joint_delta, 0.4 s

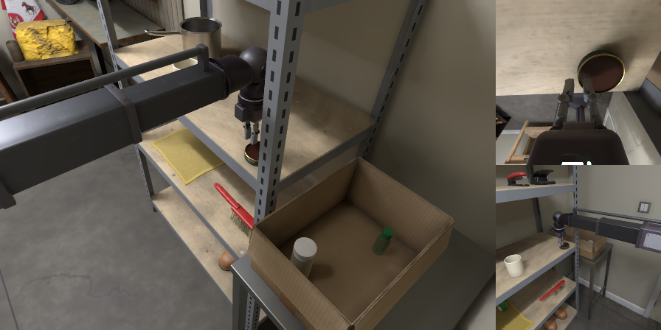R joints -46 180 167 0 -90 1, 620 599 189, 0 0 -100, 71 -70 0, 13. Torso joints 684. Camera 658 -51 711, -5 72 -69, 99 10 4

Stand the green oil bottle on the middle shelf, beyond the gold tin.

R502487487500500498541
